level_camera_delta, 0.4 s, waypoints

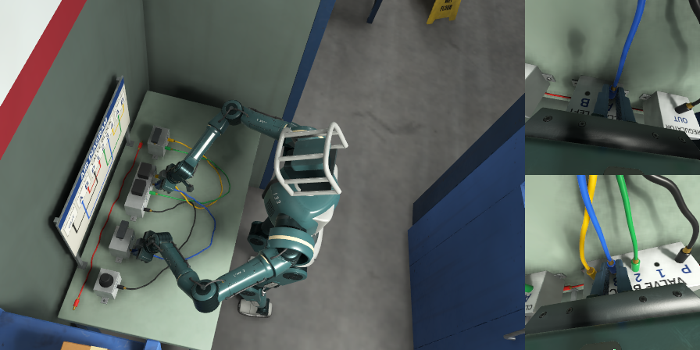R -153 1860 938, -49 87 9, -18 0 -98, 13. L -209 1860 641, -49 87 9, -19 0 -98, 13. Base. Camera 1910, 13 87 48, 99 -15 0

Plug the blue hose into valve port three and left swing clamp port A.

R491500502500500501487 L491500501500500501487
